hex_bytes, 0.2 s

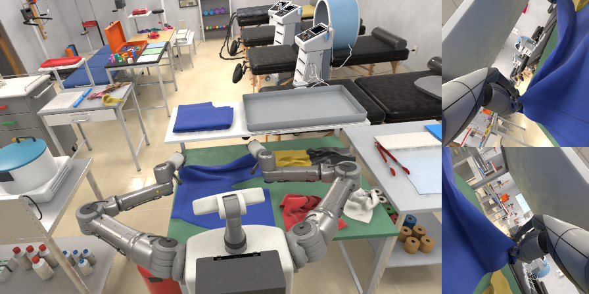R 89 908 1223, 15 74 66, -50 -52 69, 0, tips 18 49 132, 24 64 134, 4 54 136, -11 54 131. L -310 925 1188, -16 78 60, -51 45 -73, 0, tips 17 -44 134, 24 -60 135, 7 -54 137, -11 -51 131. Base. Camera 1028, -6 57 82, 99 10 0

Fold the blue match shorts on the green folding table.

81B76970E800800800FFF80080080080080080080080080080080080081283478E8177FB7F7FFF800800800800800800800800800800800800800800800
